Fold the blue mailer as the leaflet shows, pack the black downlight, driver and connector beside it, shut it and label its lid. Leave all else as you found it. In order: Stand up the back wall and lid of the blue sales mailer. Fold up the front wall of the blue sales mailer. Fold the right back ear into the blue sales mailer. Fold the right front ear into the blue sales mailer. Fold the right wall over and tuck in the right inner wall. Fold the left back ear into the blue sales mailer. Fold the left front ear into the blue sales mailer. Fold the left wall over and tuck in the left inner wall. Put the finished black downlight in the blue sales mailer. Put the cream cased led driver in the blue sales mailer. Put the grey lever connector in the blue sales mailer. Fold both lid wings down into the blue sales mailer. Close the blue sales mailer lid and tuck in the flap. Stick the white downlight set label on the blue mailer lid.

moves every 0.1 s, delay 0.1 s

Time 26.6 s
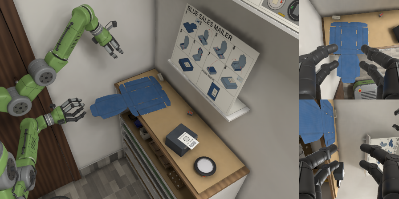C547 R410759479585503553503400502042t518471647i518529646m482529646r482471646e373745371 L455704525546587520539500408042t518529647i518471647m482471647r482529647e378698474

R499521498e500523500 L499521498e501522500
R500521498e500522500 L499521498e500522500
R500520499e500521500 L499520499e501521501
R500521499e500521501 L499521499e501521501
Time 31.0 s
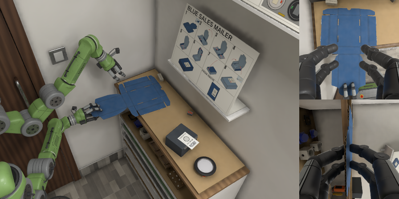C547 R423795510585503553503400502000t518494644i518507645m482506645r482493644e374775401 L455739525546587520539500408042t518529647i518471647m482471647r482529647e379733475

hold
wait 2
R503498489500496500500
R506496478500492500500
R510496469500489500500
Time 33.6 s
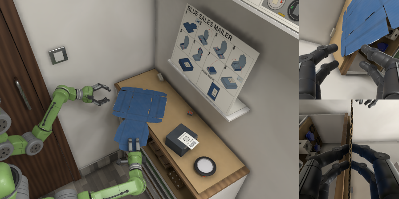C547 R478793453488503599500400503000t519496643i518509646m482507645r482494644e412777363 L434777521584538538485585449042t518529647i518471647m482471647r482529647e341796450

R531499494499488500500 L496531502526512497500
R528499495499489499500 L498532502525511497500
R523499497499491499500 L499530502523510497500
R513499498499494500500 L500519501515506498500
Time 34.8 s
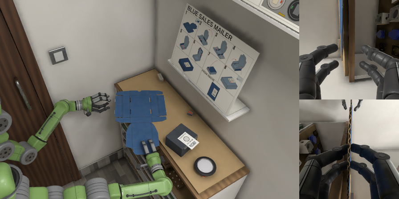C547 R492793450467503594499400503000t519496643i518509646m482507645r482494644e443765370 L433793522593518533483598494042t518529647i518471647m482471647r482529647e332806442

hold
R497499499 L512499500500502500500t500497500i500503500m500503500r500497500
R494499498e494507499 L524499502500503500500t500495500i500505500m500505500r500495500
R493500498500499500500e493509498 L531499503500504500500t500495500i500505500m500505500r500495500
R492500498e494510499 L531499502500505500500t500495500i500505500m500505500r500495500e512499512
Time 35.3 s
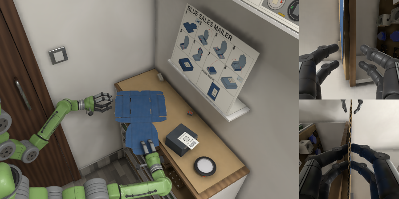C547 R491793450467503594499400503000t519496643i518509646m482506645r482494644e441767369 L440793523594518530483598495035t518525647i518474647m482474647r482526647e337805447

R492499498500498500500e495509499 L531498502500505500500t500495500i500505500m500505500r500495500e519492518
R492499498e495508499 L529498502500504500500t500495500i500505500m500505500r500495500e519491517
L517499501t500495500i500505500m500505500r500494500e513495510
R498499499 L506499499500501500500t500495500i500505500m500505500r500495500e505498503
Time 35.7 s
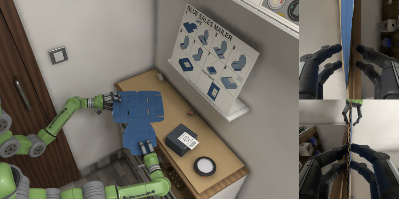C547 R488793449465503594498400503000t519496643i518509646m482506645r482494644e439770368 L452793524595517524483598496023t518519647i518480647m482480647r482520647e344803453

Lt500495500i500505500m500505500r500494500e501499501
L498499500t500495500i500505500m500506500r500494500
Lt500495500i500506500m500506500r500494500
Lt500495500i500506500m500506500r500494500
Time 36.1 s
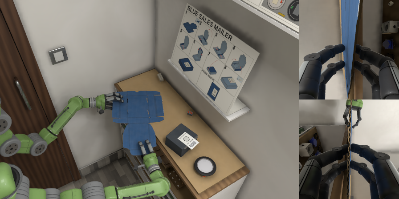C547 R488793449465503594499400503000t519496643i518509646m482506645r482494644e439770368 L453793524596517524483598496013t518514647i518485647m482485647r482514647e344803453

Lt500495500i500506500m500506500r500494500
Lt500495500i500506500m500506500r500494500
Lt500495500i500506500m500506500r500495500
Lt500492496i500514493m500514493r500487493
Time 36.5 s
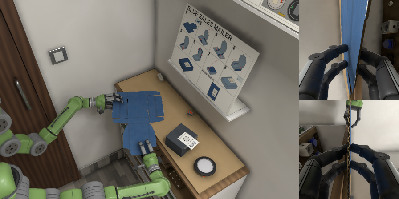C547 R488793449465503594498400503000t519495643i518508646m482507645r482494644e439770368 L453793524596517524483598496000t518507647i518491648m482492648r482508647e344803453

Lt500480487i500530480m500530480r500470480
Lt500470478i500542465m500542465r500458465
R498499500 Li500541466
Li500540467
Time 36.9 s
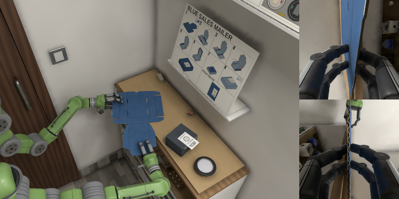C547 R488793449465503594498400503000t519495643i518508646m482507645r482494644e439770368 L453793524596517524483598496000t518506646i518494646m482494646r482506646e344803453

Li500540468
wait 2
Rt500505497i500492496m500490496r500508496
Rt500501500i500499500m500499500r500501500
Rt500499500i500501500m500501500r500499500
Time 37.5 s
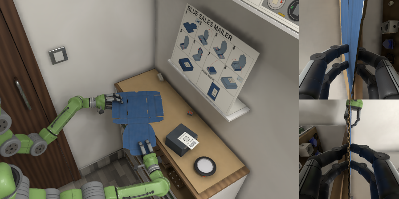C547 R488793449465503594498400503000t519495643i518508646m482507645r482494644e439770368 L453793524596517524483598496000t518505645i518494646m482494646r482505646e344803453

Rt500499500i500502500m500501500r500499500
Rt500498500i500502500m500501500r500498500
Rt500497500i500503500m500502500r500497500
Rt500488501i500510500m500511500r500490501
Rt500482503i500516500m500517501r500484502
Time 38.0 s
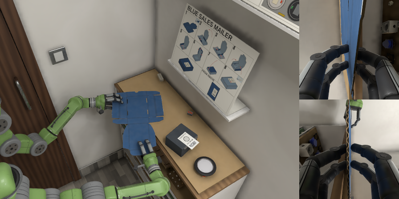C547 R488793449465503594499400503005t519491643i518512647m482510645r482491645e439770368 L453793524596517524483598496000t518505645i518494646m482494646r482505646e344803453

Ri500514500m500515501r500484502
Rt500491502m500510501
Ri500504500
Rr500497500
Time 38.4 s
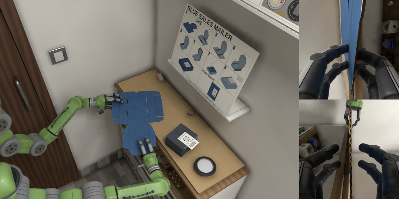C547 R488793449465503594499400503037t519474647i518527647m482526646r482474647e439770368 L453793524596517524483598496000t518505645i518494646m482494646r482505646e344803453

R496500499
R492500499e492508499
R486499499e485515497
R481498498e480518496 L498499500500499500500
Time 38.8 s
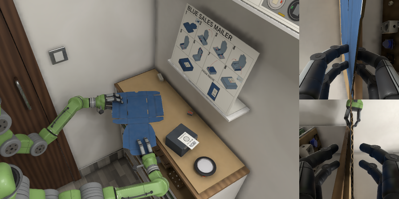C547 R485793449465504594499400503039t519473647i518527647m482527647r482472647e435773368 L453793524596517524483598496000t518505645i518494646m482494646r482505646e344803453

R476499498e476518495 L497499500500497500500
R471500498 L497499500500496500500
R468500498500500500500 L496499499500495500500
R468500498500501501500 L495500500500494500500
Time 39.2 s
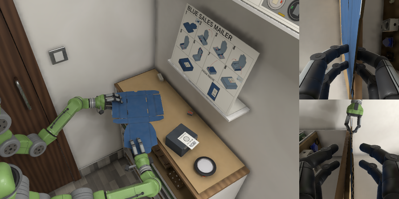C547 R474793448466504594498400504039t519473647i518528647m482527647r482472647e423781365 L452793524594517528483598495000t518505645i518494646m482494646r482505646e342803451

R470500499498502504500 L494500500499492500500
R473501500496504507500 L494500500499491500500
R478500502495508510500 L494499500500491500500
R483501503493511513500 L494499500500492500500
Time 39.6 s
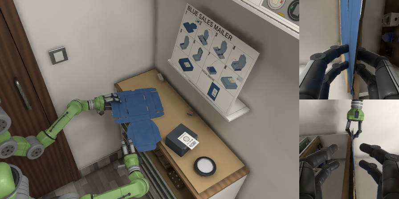C547 R464794448472507596508401509039t519473647i518528647m482527647r482472647e409785361 L450793524590518539484598493000t518505645i518494646m482494646r482505646e340803448

R488501505491514517500 L494499500500491500500
R492501506488516520500 L494499500500491500500
R494501508487518522500 L495499500500493500500
R496500508486519523500
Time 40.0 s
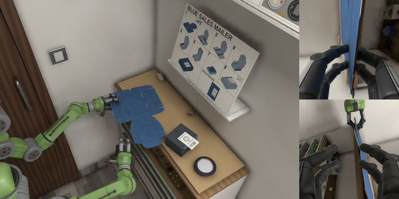C547 R461795451490518598537409520039t519473647i518528647m482527647r482472647e396785358 L447793525585518549485598491000t518505645i518494646m482494646r482505646e339803445

R496501509487520523500
R496501509488520523500e482493496 L499500499
R497501509490521523500e486498498
R498501510492522522500e490500500
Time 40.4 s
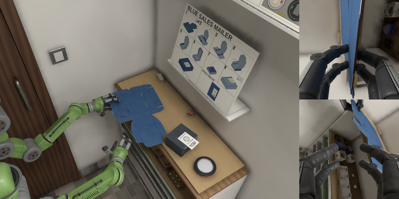C547 R460796454507533594566428521039t519473647i518528647m482527647r482472647e390783356 L447793525585518550485598491000t518505645i518494646m482494646r482505646e339803445

R498501510494522522500e493500501
R497502511495523523500e496501503
R498502511496524523500e498498505
R499502511497525522500e501499507 Le500498500
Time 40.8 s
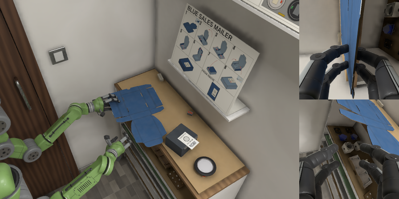C547 R460797459525548584591458498039t519473647i518528647m482527647r482472647e387783357 L447793525585518550485598491000t518505645i518494646m482494646r482505646e339804445

R499501512498525522500e504499511
R499503512498525522500e507498514
R499502512498526522500e509493517
R499501512498526522500e511493520
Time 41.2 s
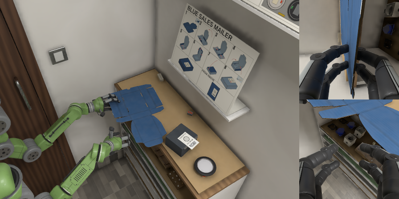C547 R460799464535558573594483470039t519473647i518528647m482527647r482472647e388782361 L447793525585518550485598491000t518505645i518494646m482494646r482505646e339804445

R499501509499520517500e510494518
R500501504499510509500e506497509
Re502498503
hold
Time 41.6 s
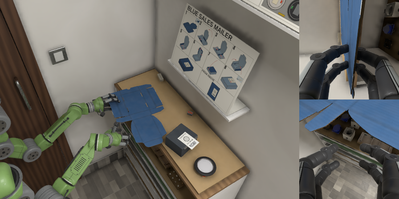C547 R460799467538567564586500449039t519473647i518528647m482527647r482472647e392780368 L447793525585518550485598491000t518505645i518494646m482494646r482505646e338804444

hold
R499499499
hold
L499499499
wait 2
R509504504509500495500t500505500i500495500m500495500r500505500
R518507508518499490500
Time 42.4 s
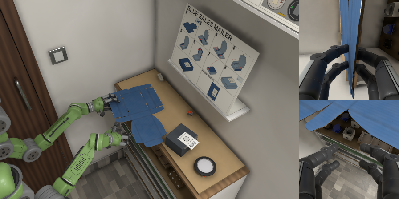C547 R460799467538566565586500449038t519473647i518527647m482527647r482472647e392780368 L447793525585518550485598491000t518505645i518494646m482494646r482505646e338804444

R522506509519499488500t500505500i500495500m500495500r500505500
R522499509516499490500t500505500i500495500m500495500r500505500
R519491509513500492500t500505500i500495500m500495500r500505500
R516484508510500494500t500505500i500495500m500495500r500505500
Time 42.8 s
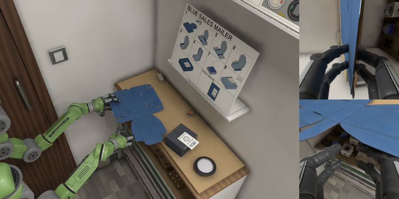C547 R470800472545542579587500450023t519481647i518520647m482520647r482480647e392787365 L447793525585518550485598491000t518505645i518494646m482494646r482505646e338804444

R511477507507500496500t500505500i500495500m500495500r500505500
R507471506504500497500t500505500i500495500m500495500r500505500
R504465505502499498500t500505500i500495500m500495500r500505500
R502461506501498499500t500506500i500495500m500495500r500505500 L499499499t500471479m500540468
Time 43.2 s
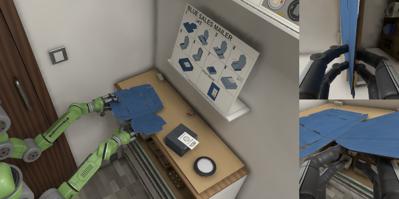C547 R473791475546535582587500451013t519486647i518515647m482515647r482485647e394787367 L447793525585517550485598491000t518505645i518494646m482495645r482506646e338804444

R502462509500497500500t500506500i500495500m500495500r500505500
R501466513499497501500t500505500i500495500m500495500r500505500
R501473519498496501500t500505500i500495500m500495500r500505500
R501479524497494502500t500503500i500494500m500495500r500505500
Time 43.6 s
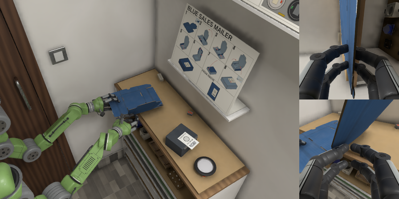C547 R474776479543535583589500454000t519494647i518510647m482509647r482490647e398781372 L447792525585518550485598491000t518505645i518494646m482495645r482506646e338804444

R501487528496493502500t500501500i500497500m500497500r500503500
R500493529495493502500t500505498i500492496m500493497r500507497
R500500531494494503500t500505498i500493496m500494497r500506497
R500504532493494503500i500493497
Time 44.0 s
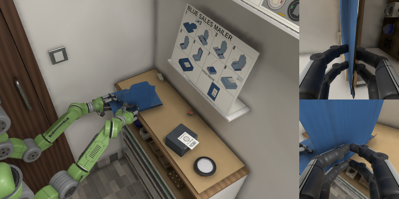C547 R474772493533543584593500464000t519496647i518508647m482506646r482494646e407772384 L447793525585518550485598491000t518505645i518494646m482494645r482505646e338804444

R501509530492494503500r500505498
R501511526491494503500
R501513521490495503500t500509495i500485493m500487494r500512494
R501514518490496503500t500521487i500469481m500471482r500529482
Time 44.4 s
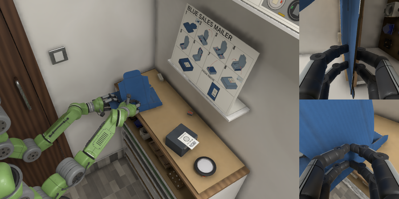C547 R475776504525553581596500471000t519496647i518508647m482506646r482494646e412765393 L447793525585518550485598491000t518505645i518494646m482494646r482505645e338804444

R500515515489496503500t500531478i500456466m500458467r500541468
R500515512489496503500t500531477i500456464m500458465r500541466
R499514508490498503500t500530478r500540467
R498518505491499503500r500539468
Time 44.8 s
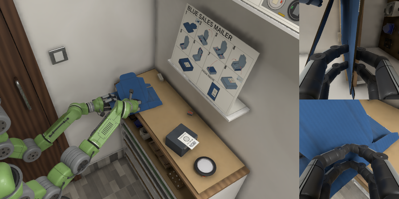C547 R475781509518565574597499476000t519498645i518507646m482506646r482497644e417756402 L447793525585518550484598491000t518505645i518494646m482494645r482505645e338804444

R498519504494500502500t500527480i500459468m500461469r500536472
Rt500521486i500467477m500468478r500528481
Rt500514491i500475485m500476486r500520488
R498518502499500501500t500507495i500484492m500485493r500510495
